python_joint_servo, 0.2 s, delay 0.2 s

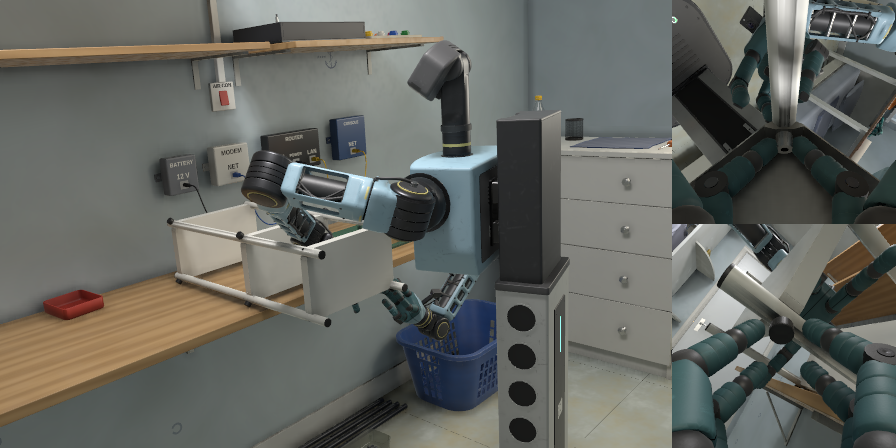R joints 12 44 -81 87 21 84 56, 268 -63 792, 24 71 66, 62 -64 46, 25, tips 18 -21 131, 19 21 131, -19 21 131, -19 -21 131. L joints 110 22 -131 110 -12 44 -86, 283 -38 835, -54 -55 -63, -17 -66 73, 112, tips 19 92 115, 19 -92 115, -19 -12 130, -19 13 133. Torso joints 593. Base. Camera -421 1307 1346, 50 -83 -23, -86 -50 -8
right.servo_j([0.208, 0.759, -1.416, 1.518, 0.360, 1.463, 0.978])
right.gripper.move(0.025)
right.move_thumb(0.018, -0.021, 0.131)
right.move_index(0.019, 0.021, 0.131)
right.move_middle(-0.019, 0.021, 0.131)
right.move_ring(-0.019, -0.021, 0.131)
left.servo_j([1.923, 0.381, -2.292, 1.917, -0.212, 0.764, -1.493])
left.gripper.move(0.112)
left.move_thumb(0.019, 0.092, 0.115)
left.move_index(0.019, -0.092, 0.115)
left.move_middle(-0.019, -0.012, 0.130)
left.move_ring(-0.019, 0.013, 0.133)
torso.move(0.593)
base.move(0.000, 0.000, 0.000)

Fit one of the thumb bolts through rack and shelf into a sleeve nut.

right.servo_j([0.013, 0.715, -1.141, 1.518, 0.229, 1.500, -0.019])
right.move_index(0.019, 0.022, 0.131)
right.move_middle(-0.019, 0.020, 0.131)
right.move_ring(-0.019, -0.020, 0.131)
left.move_index(0.019, -0.091, 0.116)
left.move_middle(-0.019, -0.004, 0.127)
left.move_ring(-0.019, 0.006, 0.130)
